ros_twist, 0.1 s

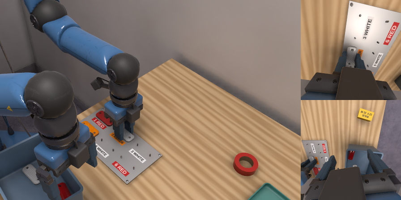R 624 -132 149, 7 1 -100, 0 -100 -1, 94. L 564 115 20, 0 0 -100, -18 -98 0, 27. Camera 945 -380 743, -38 62 -69, 83 56 5

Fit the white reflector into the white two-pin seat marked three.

right_twist: {linear: {x: 0.000, y: 0.000, z: 0.000}, angular: {x: 0.00, y: 0.00, z: 0.00}}
right_gripper: {position: 0.094}
left_twist: {linear: {x: 0.005, y: -0.001, z: 0.046}, angular: {x: 0.00, y: 0.00, z: 0.00}}
left_gripper: {position: 0.017}
